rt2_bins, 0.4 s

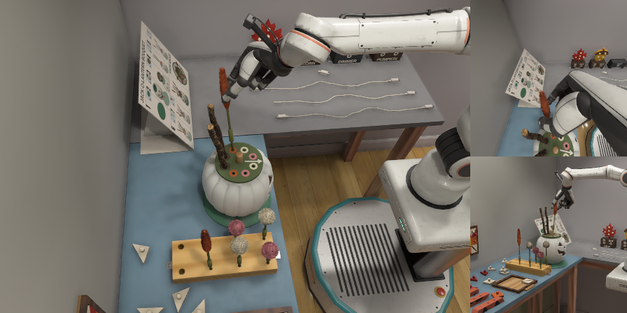R 696 -148 391, 60 11 -79, -16 -95 -26, 21, tips 21 37 177, 22 97 179, 9 62 103, -14 56 91, -31 56 84. Base. Camera 763 539 1057, -8 -58 -81, -100 9 3

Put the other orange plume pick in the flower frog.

0 107 153 143 117 126 137 199 128 126 128 128 130 128 128 128 129 128 129 130 128 128 128 128 128 128
